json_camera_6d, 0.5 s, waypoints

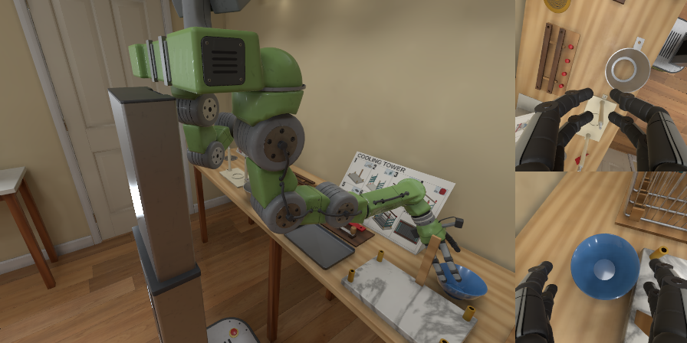R 603 286 770, 50 86 -2, -59 32 -74, 126, tips 18 -74 147, 18 74 147, -18 71 148, -18 -74 147. L 41 -171 1260, 7 91 41, -60 37 -71, 21, tips 18 19 147, 18 -19 147, -18 -19 147, -18 19 147. Base. Camera 668, 1 -91 -41
{"right": {"position": [0.603, 0.286, 0.770], "rotation": [0.633, -0.387, -0.671, -0.589, 0.322, -0.741], "gripper": 0.126, "thumb": [0.018, -0.074, 0.147], "index": [0.018, 0.074, 0.147], "middle": [-0.018, 0.071, 0.148], "ring": [-0.018, -0.074, 0.147]}, "left": {"position": [0.041, -0.171, 1.260], "rotation": [0.798, 0.199, -0.569, -0.599, 0.369, -0.711], "gripper": 0.021, "thumb": [0.018, 0.019, 0.147], "index": [0.018, -0.019, 0.147], "middle": [-0.018, -0.019, 0.147], "ring": [-0.018, 0.019, 0.147]}, "base": [0.000, 0.000, 0.000]}

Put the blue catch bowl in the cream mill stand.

{"right": {"position": [0.623, 0.287, 0.762], "rotation": [0.841, -0.159, -0.516, -0.441, 0.351, -0.826], "gripper": 0.126, "thumb": [0.018, -0.074, 0.147], "index": [0.018, 0.074, 0.147], "middle": [-0.018, 0.075, 0.146], "ring": [-0.018, -0.074, 0.147]}, "left": {"position": [0.039, -0.172, 1.258], "rotation": [0.798, 0.199, -0.569, -0.599, 0.369, -0.711], "gripper": 0.021, "thumb": [0.018, 0.019, 0.147], "index": [0.018, -0.019, 0.147], "middle": [-0.018, -0.019, 0.147], "ring": [-0.018, 0.019, 0.147]}, "base": [0.000, 0.000, -0.001]}
